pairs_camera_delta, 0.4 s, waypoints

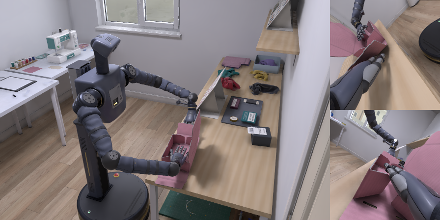R 63 314 1622, 4 53 85, 31 -81 50, 30, tips 58 103 74, 27 144 97, 5 153 102, -17 144 97, -40 123 85. L 175 136 1932, 14 88 46, 28 -48 83, 28, tips 55 -104 74, 26 -144 97, 5 -149 106, -17 -143 100, -40 -123 86. Base. Camera 1085, -1 -87 -50

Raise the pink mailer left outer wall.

R: position x=-6 y=+12 z=+7 rotation rx=+1.0 ry=-0.8 rz=+1.0 grip=+1 thumb thumb_x=+0 thumb_y=+0 thumb_z=+1 index index_x=+0 index_y=+0 index_z=+0 middle middle_x=+0 middle_y=+0 middle_z=+0 ring ring_x=+0 ring_y=+0 ring_z=+0 little little_x=+0 little_y=-1 little_z=+0 | L: position x=-10 y=-9 z=-48 rotation rx=+0.0 ry=+0.2 rz=+0.1 grip=+2 thumb thumb_x=+0 thumb_y=+0 thumb_z=+1 index index_x=+0 index_y=+0 index_z=+0 middle middle_x=-1 middle_y=-6 middle_z=-7 ring ring_x=-1 ring_y=-3 ring_z=-3 little little_x=-1 little_y=+1 little_z=+1 | base forward=+0 left=+0 turn_left=+0.0
